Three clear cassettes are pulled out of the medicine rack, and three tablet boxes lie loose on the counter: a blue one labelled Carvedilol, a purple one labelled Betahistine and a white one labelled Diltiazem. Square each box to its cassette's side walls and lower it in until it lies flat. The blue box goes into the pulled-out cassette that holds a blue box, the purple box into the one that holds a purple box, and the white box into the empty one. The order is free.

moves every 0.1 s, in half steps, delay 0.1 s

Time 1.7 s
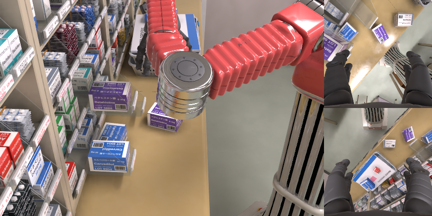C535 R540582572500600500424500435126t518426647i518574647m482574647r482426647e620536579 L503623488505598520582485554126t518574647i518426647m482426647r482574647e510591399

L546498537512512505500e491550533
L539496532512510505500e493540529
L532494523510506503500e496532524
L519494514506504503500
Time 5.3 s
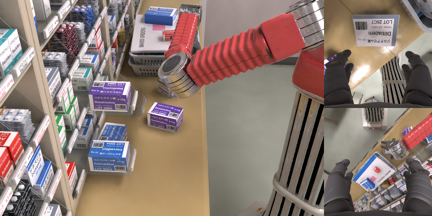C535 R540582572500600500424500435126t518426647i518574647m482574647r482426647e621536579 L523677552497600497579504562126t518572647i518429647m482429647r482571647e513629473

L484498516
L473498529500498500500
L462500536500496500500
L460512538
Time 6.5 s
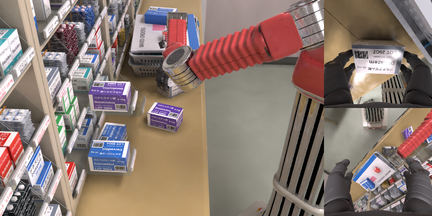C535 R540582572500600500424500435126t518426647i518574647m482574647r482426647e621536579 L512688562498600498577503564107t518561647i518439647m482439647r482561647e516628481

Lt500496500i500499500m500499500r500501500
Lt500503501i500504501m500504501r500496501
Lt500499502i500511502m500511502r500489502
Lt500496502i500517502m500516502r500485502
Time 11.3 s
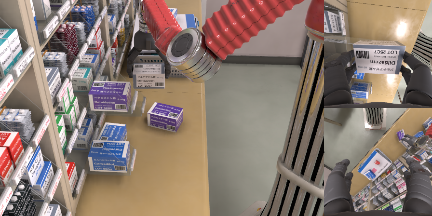C535 R540539572500600500424500435126t518426647i518574647m482574647r482426647e613515583 L488653518497600500600503498100t518559648i518444647m482444647r482558647e519598442

L492500481500510502500
hold
hold
Lr500484501
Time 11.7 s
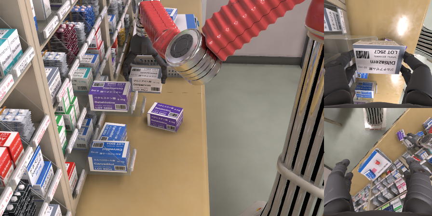C535 R540539572500600500424500435126t518426647i518574647m482574647r482426647e613515583 L486654515496600500600504492100t518559648i518444647m482444647r482558647e518597438

L498498498
L490504495498500498500
L481510494
L468520499
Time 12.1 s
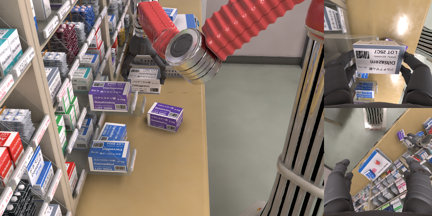C535 R540539572500600500424500435126t518426647i518574647m482574647r482426647e613515583 L485655514497600500600503492100t518559648i518444647m482444647r482558647e518597438

L456530501
L443536502
L439540502
L449540503
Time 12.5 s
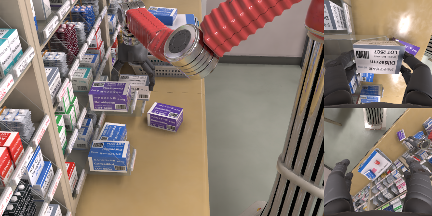C535 R540539572500600500424500435126t518426647i518574647m482574647r482426647e613515583 L475662515497600499600503492100t518559648i518444647m482444647r482558647e517596443

L466538501
L480534500
L492530499
L498524500
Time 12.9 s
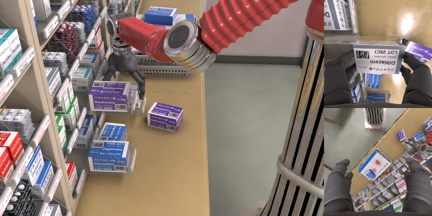C535 R540539572500600500424500435126t518426647i518574647m482574647r482426647e613515583 L468671515497600499600503492100t518559648i518444647m482444647r482558647e517596450

L500518500
L500512498
L500510498t500497501i500509501m500509501r500488502
L500506498t500499500i500503500m500503500r500496500
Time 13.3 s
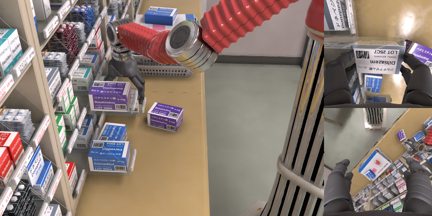C535 R540539572500600500424500435126t518426647i518574647m482574647r482426647e613515583 L467675515497600500600503492100t518559648i518444647m482444647r482558647e518597452

Lt500501500i500499500m500499500r500501500
L502498500
Li500499500m500499500
Lt500501500i500499500m500499500r500500501
Lt500503500i500497500m500497500r500502500
Lt500506499i500493500m500493500r500506500
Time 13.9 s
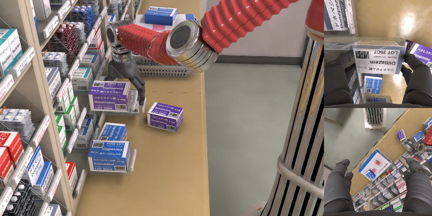C535 R540539572500600500424500435126t518426647i518574647m482574647r482426647e613515583 L467676515497600500600503492104t518562648i518442647m482442647r482561647e518598452

Li500493500
Lt500502499
Li500498499m500498499r500501499
hold
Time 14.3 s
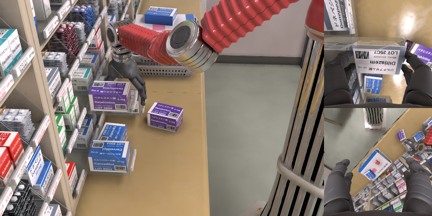C535 R540539572500600500424500435126t518426647i518574647m482574647r482426647e613515583 L467676516497600500600503492116t518566647i518434647m482435647r482567647e518598452

hold
Li500499500m500499500
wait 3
L502484498
L504470498
L519458496
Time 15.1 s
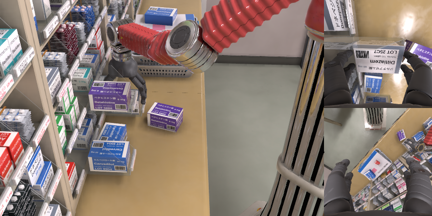C535 R540539572500600500424500435126t518426647i518574647m482574647r482426647e613515583 L468674516497600500600503492117t518566647i518433647m482433647r482567646e518598452

L537452496500502500500t500498500i500502500m500502500r500497500
L559456492502514502500t500494500i500505500m500505500r500494500
L572468487501530506500t500491500i500508500m500508500r500491500
L570488485501544510500t500490500i500510500m500510500r500494500
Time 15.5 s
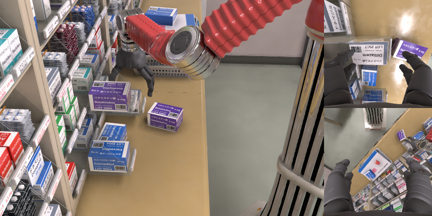C535 R540539572500600500424500435126t518426647i518574647m482574647r482426647e613515583 L476665515495600501599505485110t518562647i518437647m482437647r482562646e518598444

L560500488501554512500i500505500m500505500r500494500e502494446
L547508489501558514500t500501500i500505500m500505500r500495500
L541510488499558514500t500502500
L544512486496558516500t500500499m500502500
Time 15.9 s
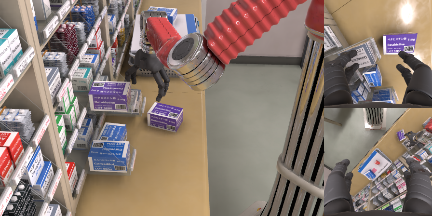C535 R540539572500600500424500435126t518426647i518574647m482574647r482426647e613515583 L488666512486599504585514449096t518556647i518444647m482445647r482555646e519597432

L543512488496556516500t500501500m500501500r500498501
L543512488494556516500t500496501i500507501m500507501r500493501
L541512488492556517500t500498500i500501500m500501500r500500501
L542512486492558517500i500499500m500499500r500502500
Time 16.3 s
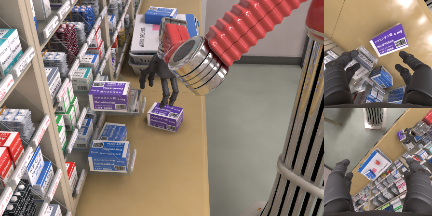C535 R540539572500600500424500435126t518426647i518574647m482574647r482426647e613515583 L496669510477597508555520419091t518555647i518449647m482449647r482551647e519595426

L544512486490556519500
L543512488488554519500
L543512488488554519500
L542512486486556521500
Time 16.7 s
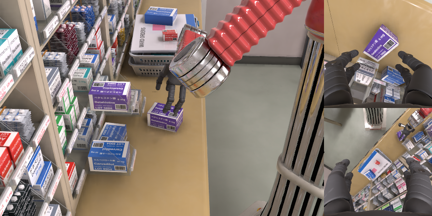C535 R540539572500600500424500435126t518426647i518574647m482574647r482426647e613515583 L505672508468594512516518403092t518554646i518446647m482446647r482554647e520594422

L542512486486554521500
L539510490486548521500
L535510492486542519500
L529506493488534515500
